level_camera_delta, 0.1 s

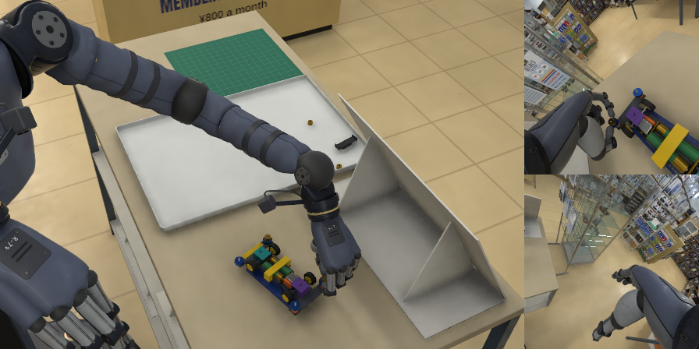R -190 542 341, 0 100 0, 90 0 -43, 96, tips 15 -12 123, 21 106 124, 4 106 125, -13 107 122, -28 104 102. L 122 967 697, 0 100 0, -40 -1 92, 4, tips 11 -33 106, 24 -62 108, 6 -44 72, -10 -42 64, -21 -40 58. Base. Camera 1010, 0 70 71, 100 0 0

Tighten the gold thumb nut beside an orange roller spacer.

R500500500t500500500 L500500500500500500502t508501500i494500500m500500500r500500499l500500500 B500500500
